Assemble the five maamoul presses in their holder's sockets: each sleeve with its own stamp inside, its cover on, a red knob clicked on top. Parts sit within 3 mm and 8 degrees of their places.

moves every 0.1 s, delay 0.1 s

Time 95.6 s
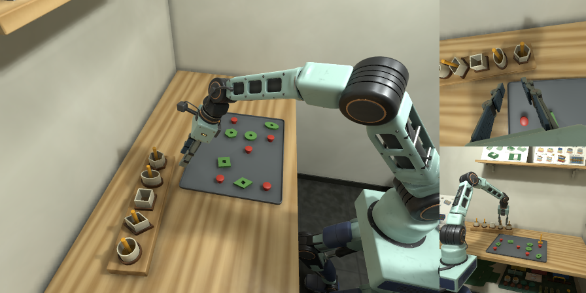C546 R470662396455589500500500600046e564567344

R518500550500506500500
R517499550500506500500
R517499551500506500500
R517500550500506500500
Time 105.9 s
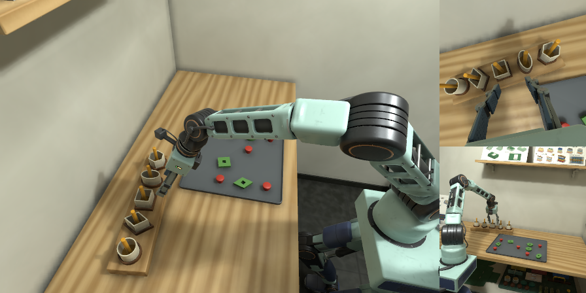C546 R458666371455589507515500599068e559572326

R539507530499494499500
R538508531499494499500
R537510533500495500500
R536510532500495500500
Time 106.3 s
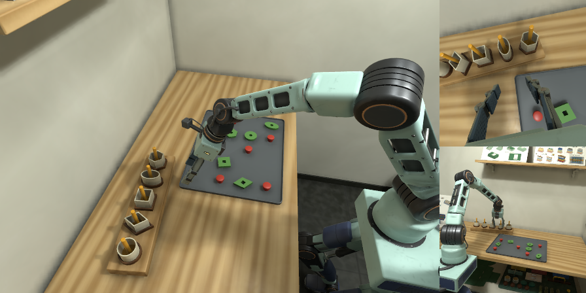C546 R474670385455589503507500600068e567564336

R537511533500494499500
R536510533500494499500
R536511533499495500500
R534510532499496500500
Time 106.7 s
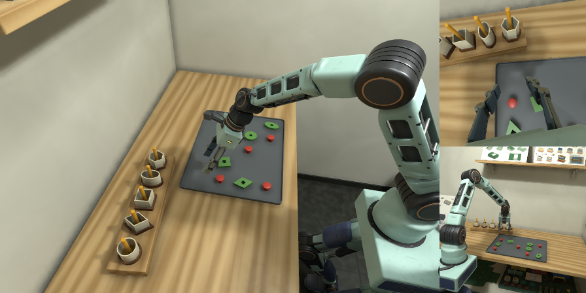C546 R490674401455589500498499600068e571562348

R532509529500496500500
R525507522500497500500
R517505515500498499500
R509503508
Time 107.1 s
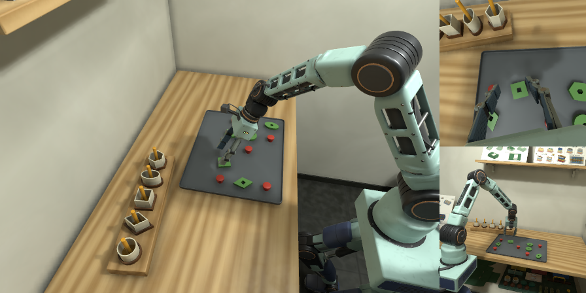C546 R502678412454589497493500600068e574562358

R505502505
R502501502500500500500
hold
hold
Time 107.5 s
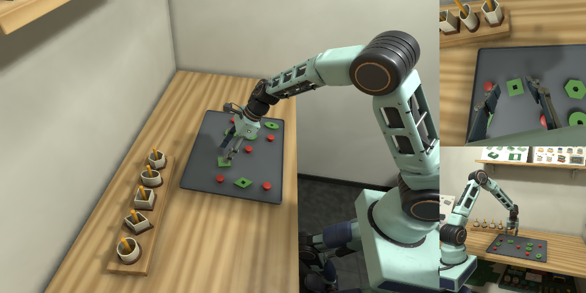C546 R503678414455589497492500600068e574562359

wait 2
R500509500500500500492
R500518500
R501523501
R501521501
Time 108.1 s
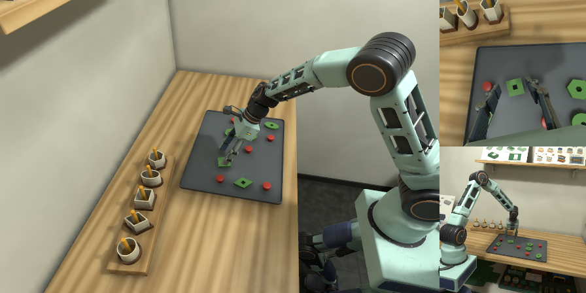C546 R503682414455589496492500600061e573564361

R500515500
R500508500
R500503500
hold
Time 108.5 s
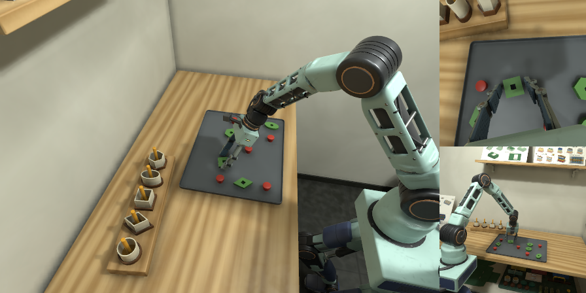C546 R503689415455589497492500600060e570567364

hold
R500499500500499500460
R500500500500499500460
R500500500500500500460
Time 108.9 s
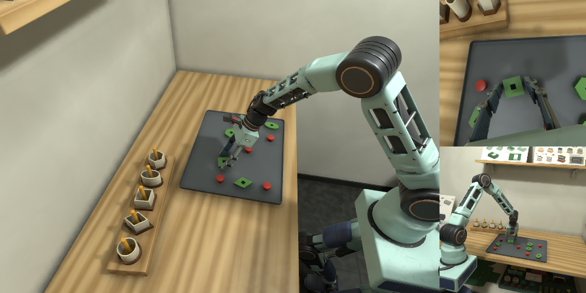C546 R503689415455589496492500600058e570567364

R500500499500501500460
R500500499500500500490
R500500500500500500490
R499500501500500500490
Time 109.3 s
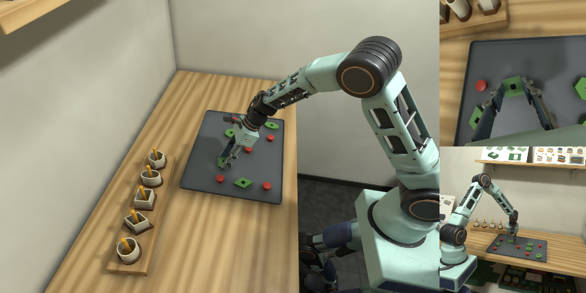C546 R504689414455589496492500600045e570567364

hold
R500500500
hold
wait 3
R494493495
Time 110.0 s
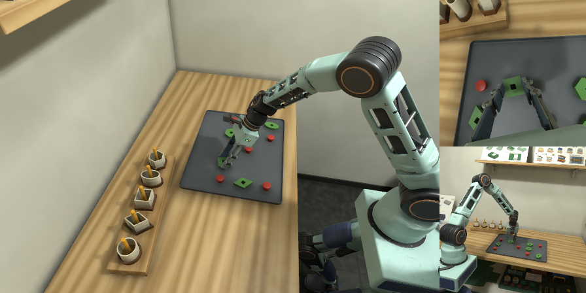C546 R503689415455589496492500600045e570567364

R487485489
R478477481
R470473475
R465473471500501500500
